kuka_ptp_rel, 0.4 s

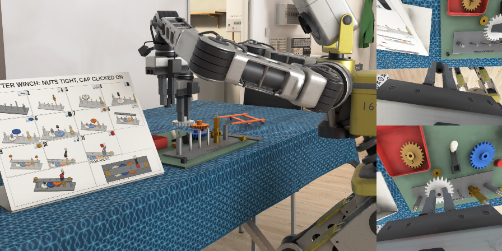R joints 102 0 -91 63 -79 94 -104, 488 47 111, 1 0 -100, -22 -97 0, 18. L joints 112 48 -90 93 106 -106 20, 450 239 190, 0 0 -100, -47 -89 0, 17. Torso joints 241. Base. Camera -129 1415 367, 40 -90 -19, -92 -40 0

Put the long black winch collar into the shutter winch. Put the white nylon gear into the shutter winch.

R: PTP_REL {A1 0.13, A2 -4.24, A3 0.50, A4 3.30, A5 0.43, A6 -0.96, A7 7.51}
R: GRIP(0.0)
L: PTP_REL {A1 -0.77, A2 2.98, A3 0.07, A4 2.35, A5 -0.72, A6 0.29, A7 -0.77}
L: GRIP(0.0)
